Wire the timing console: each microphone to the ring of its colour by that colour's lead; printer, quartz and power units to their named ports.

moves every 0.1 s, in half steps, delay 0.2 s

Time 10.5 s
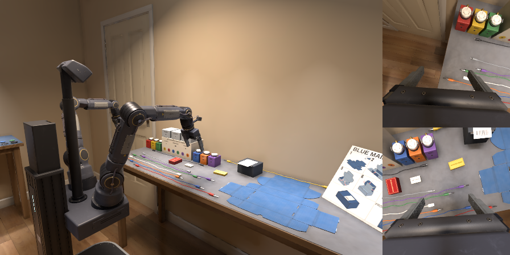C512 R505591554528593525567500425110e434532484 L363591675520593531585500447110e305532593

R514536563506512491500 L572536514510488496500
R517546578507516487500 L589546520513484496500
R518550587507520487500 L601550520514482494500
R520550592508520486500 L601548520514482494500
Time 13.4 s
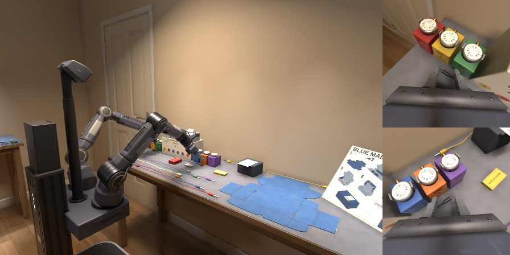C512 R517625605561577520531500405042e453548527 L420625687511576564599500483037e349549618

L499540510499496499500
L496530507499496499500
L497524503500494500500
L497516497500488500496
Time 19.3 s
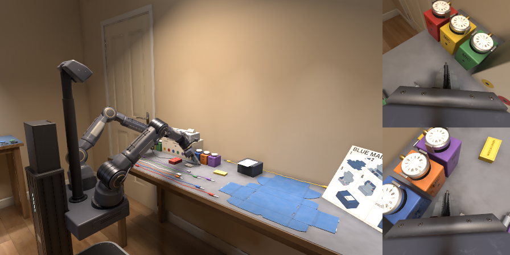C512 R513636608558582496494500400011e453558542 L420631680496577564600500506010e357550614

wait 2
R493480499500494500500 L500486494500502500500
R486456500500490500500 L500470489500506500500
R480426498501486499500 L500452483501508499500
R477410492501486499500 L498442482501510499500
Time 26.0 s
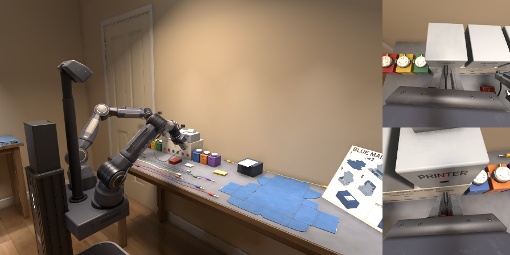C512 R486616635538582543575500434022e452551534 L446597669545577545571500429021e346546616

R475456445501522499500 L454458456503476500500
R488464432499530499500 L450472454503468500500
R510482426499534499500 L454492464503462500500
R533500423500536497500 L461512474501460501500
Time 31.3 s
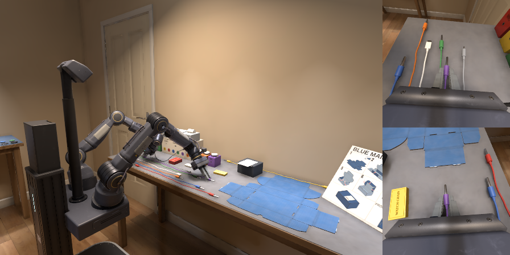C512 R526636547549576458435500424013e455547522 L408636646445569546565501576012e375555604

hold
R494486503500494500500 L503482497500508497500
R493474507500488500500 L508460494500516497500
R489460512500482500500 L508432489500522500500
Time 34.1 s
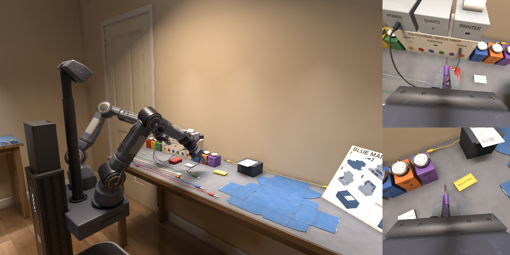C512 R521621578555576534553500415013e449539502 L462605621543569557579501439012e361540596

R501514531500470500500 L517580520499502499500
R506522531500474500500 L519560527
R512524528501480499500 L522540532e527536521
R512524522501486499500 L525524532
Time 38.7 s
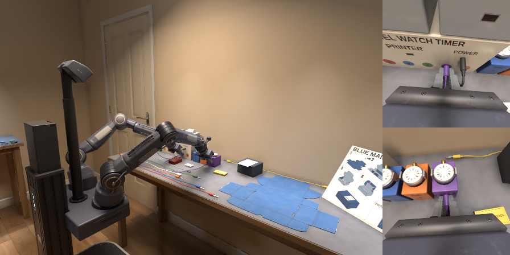C512 R532629598541577549577500436013e468557508 L481629640546569555576501435012e380561605

L494498500500500500508
hold
L496498499
R497496500
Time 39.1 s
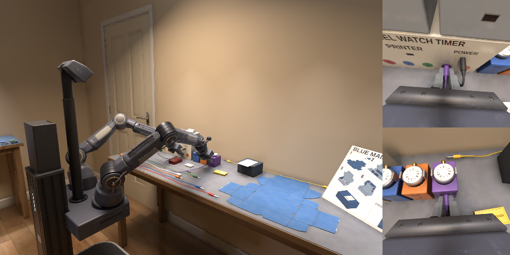C512 R532629598541577549577500436013e468557507 L481629640547569555576500435012e380561605

hold
R496496499501502499500 L494496497500498500500
R488486486501506499500 L484488485499492499500
R477470472500510500500 L468476469499488499500
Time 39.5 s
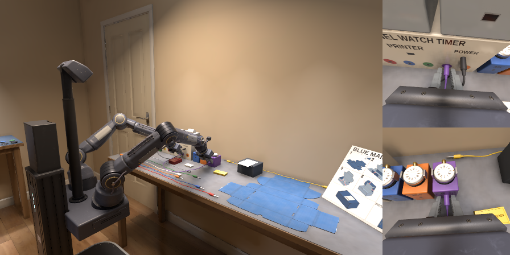C512 R532629598541577549577500436024e468557507 L481629640546569555576501435020e380561605

R465458458500518500500 L457458455500482500500
R460456450500526500500 L451440453499476499500e481460473
R462466453500532500500 L457416458497472500500
R470480459499536501500 L461398474497470500500
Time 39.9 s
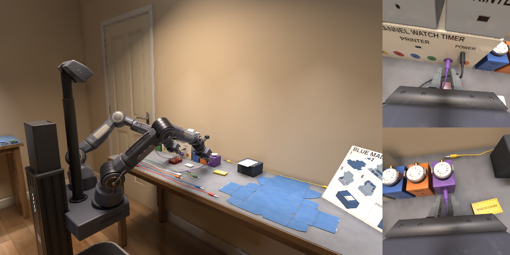C512 R528624593545576547572500431024e462550505 L475624635542569559581500442020e377555601

R477494466499538501500 L450404491497468500500
R481496471500538500500 L429420504497464500500
R480498472500538500500 L407448519497462500500
R478498471500538500500 L392472532497460500500
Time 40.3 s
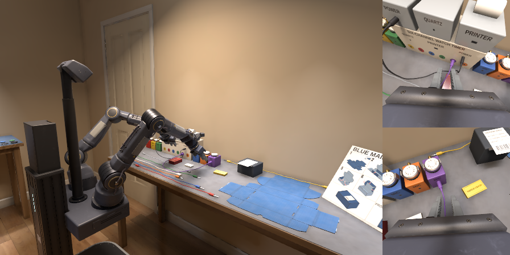C512 R522620584555577534553500415024e451541505 L466606629529570565592499460020e373547595

R478498471500538500500e486492512 L383492540497460500500
R478496471500538500500 L382498539497460500500
R477496469500540500500 L378500540497458500500e447480515
R475498471500538500500 L383500537496460501500
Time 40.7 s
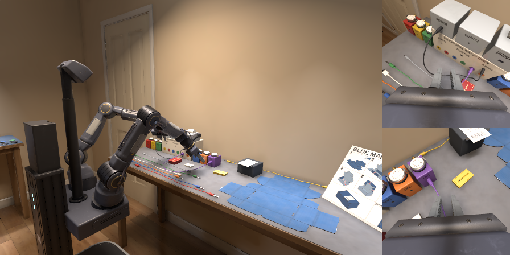C512 R518620578562577518528500404024e446538508 L446598634511572569599498487020e363540594

R477500469499538499500 L380500540496460501500
R477498469500538500500 L382498539497460500500
R477498469500538500500 L382500536497460500500
R477498469500538500500 L383504535497460500500
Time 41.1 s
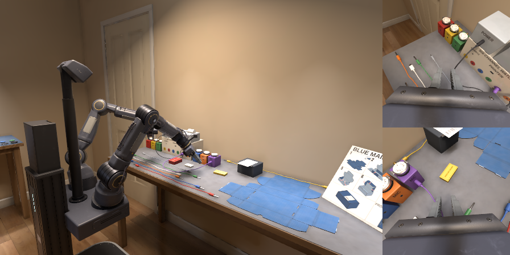C512 R514620572565576500500500400024e444537511 L421599643490573567599498516020e351536596

R475500471499538501500 L396516533497460500500
R475500471499538501503 L411532531496460499505
R475500471500538500500 L444564526497460500500
R475502471500538500500 L472588520497462500506
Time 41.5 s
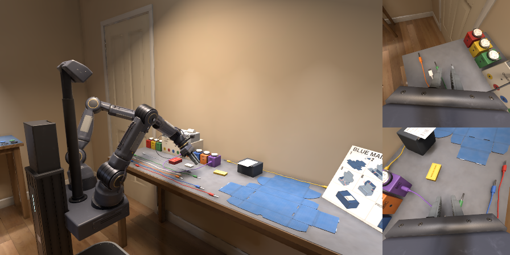C512 R509619566562577483473500404024e442536514 L398600650472575561590498543020e341533597

R480512475500536500500 L495592511497466500500e559540540
R483520480500534500500 L500578506497470500500
R490522487500528500500 L500556500497476500500
R494520494500520500500 L499534496500482500500
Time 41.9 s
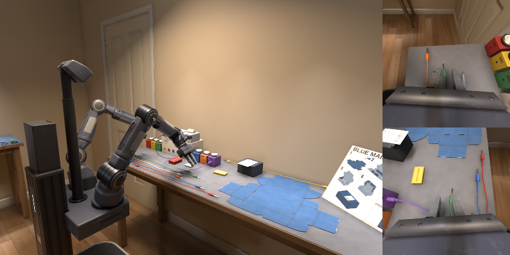C512 R505621560555577467448500414027e442537518 L390616655457576549575499566026e348538603

R497514494 L499516496500490500500
R497504497500504500500 L499504499500496500500
R499498499
hold
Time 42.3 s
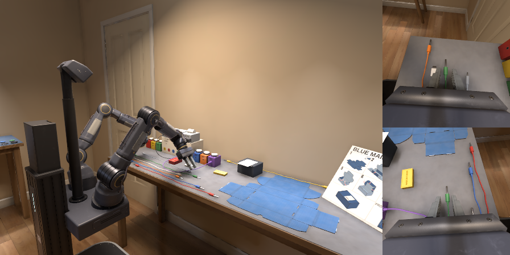C512 R503625559549577459436500423027e444540523 L390625655451576542565500576026e354543607

hold
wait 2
R500498497
hold
hold
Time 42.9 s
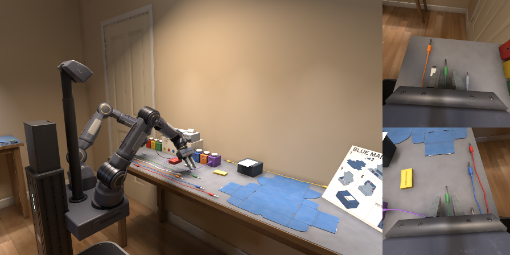C512 R503625559549577458435500424027e444540523 L390625655450576542565500576026e354543607

hold
L499500499
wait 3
R503516494 L494516503499496499500
R507534490500498500500 L490534504499492499500
R508542489 L489540506500492500500
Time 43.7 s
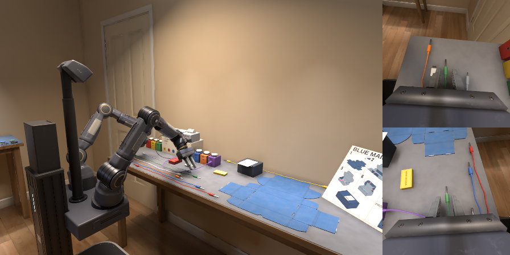C512 R503625559549577459435500424027e444540523 L390625655450576542565500576026e354543607

R506538491500498500500 L492538503501494499500
R503530494 L493532504
R503524494 L494526503
R501516496 L497514500500500500500
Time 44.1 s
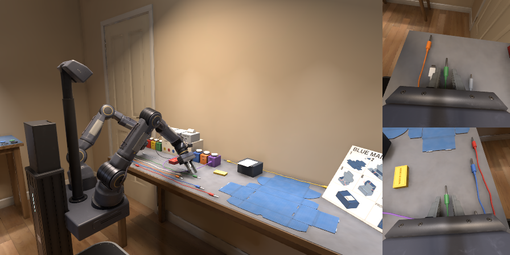C512 R505633557549577459436500423027e446542525 L389633656449577539561500579026e357546609

hold
L499498499
R497496500500500500474 L499498499500500500474
R497498500
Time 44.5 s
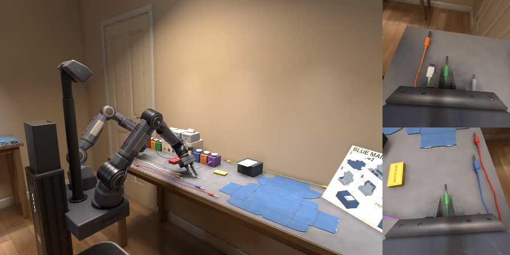C512 R506636556550577459436500423027e447543526 L388636656449577539560500580026e358547610

hold
hold
hold
hold
hold
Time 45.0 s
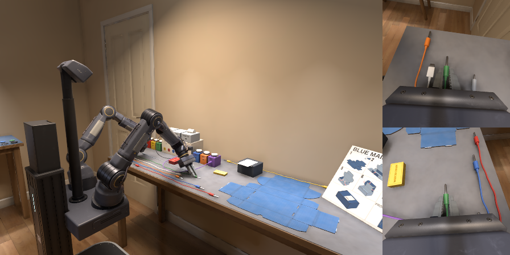C512 R506636556550577459436500423012e447543526 L388636656449577539560500580012e358547610

hold
R494478503500496500500 L504478496500504500500
R487456504500492500500 L507456490500508500500
R472438492500488500500e479470455 L498438473500512500500
R457432478500488500500 L482434455500514500500
R441430463500486500500 L465432441500516500500
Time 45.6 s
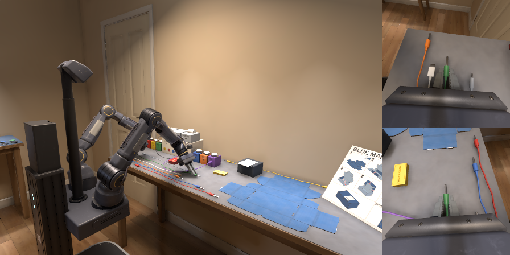C512 R505632557551577460439500421012e445541524 L389632656450577540563500578012e356545608

R433434463500484500500 L459438441500518500500
R439452494500476500500 L475456465500526500500
R451472536500470500500 L501478496500532500500
R462488569499466501500 L520496519499536501500
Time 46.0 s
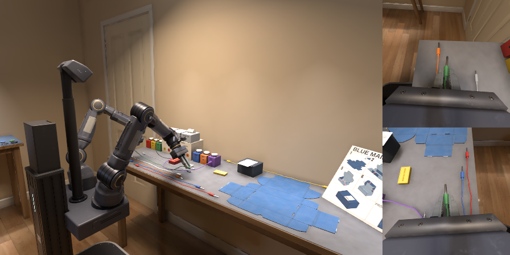C512 R494618551555577466447500415012e437532508 L383619645455577546571500570012e344535600

R467494580500464500500 L529502528500536500500
R473498577500462500500 L530504529500534500500e492504511
R474498570500460500500 L527504526500532500500
R476498565500460500500 L524504524500530500500
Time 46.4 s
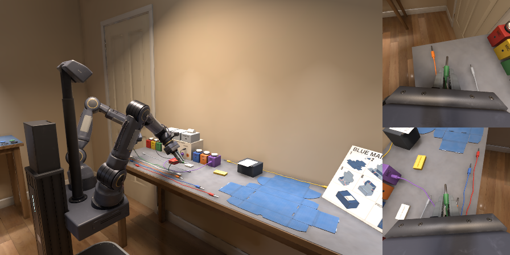C512 R485615562561577480469500405012e434531508 L386616647467577555586500550012e339533598

R478498560501460499500 L523504519501526499500
R480498558503462500500 L522502518501524499500
R478498560501462501500 L522502518500524500500
R476498563500462500500 L522502518500524500500
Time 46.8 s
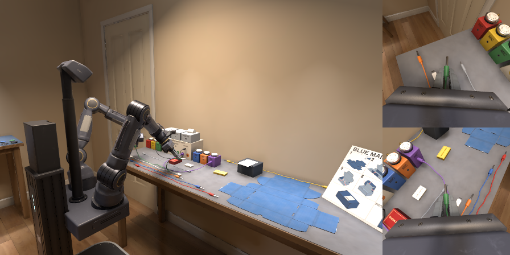C512 R480615576564576498497499400012e434531510 L392617652480577561595501531012e337534600

R474498567500460500500 L520504519500524497500
R470496577500460500500 L519502518500524497500
R467498580500462500500 L520502517500522500500
R465498588501462499500 L520502517500522500500
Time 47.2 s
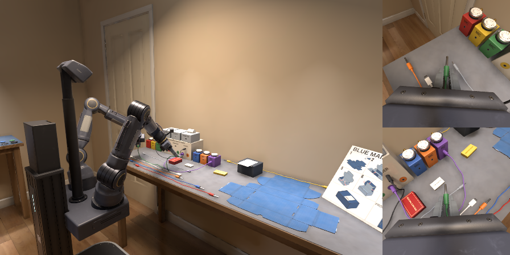C512 R476615590562577516525500403012e434532512 L397618657491577564599500514012e336534601

R462498594503460500500 L522504518500524500500
R459496597501460501500 L520502517500524500500
R459498597500462500500 L520502517500524500500
R461502598500462500500e518528553 L526502519501528499500
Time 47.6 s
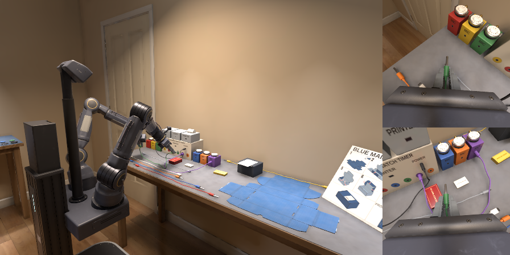C512 R469614608556577532551500414012e435534519 L401619660502577564600500497012e335535603

R465508588501466499500e519530549 L527504524501532499500
R476514565503476500500 L532504525500536500500
R487522540501486501500 L533506526500538500500
R498528520 L536508526500540500500
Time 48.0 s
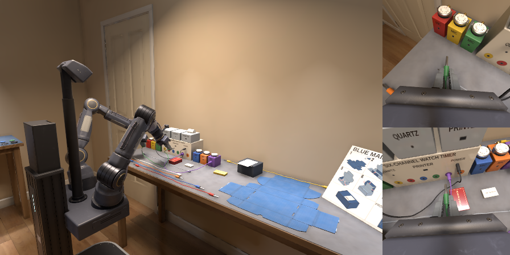C512 R461615629545577546572499430012e438539530 L406620665515577563597500477012e334536605

R506532511500498500500 L536512526500538500500
R513536513 L533518529501534499500
R519536518 L533526529501530499500
R520534522 L526530525500524500500
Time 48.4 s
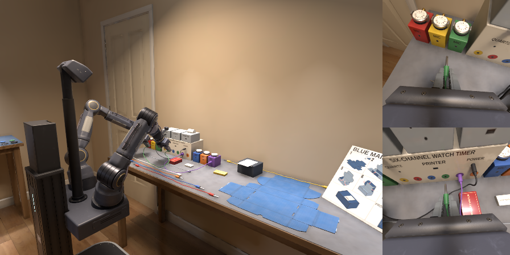C512 R460621635541577549576500435012e440543535 L414622671531577556587500451012e333539610

R517526520 L520524517500516500500
R510516510 L510514510500510500500
hold
R500498497
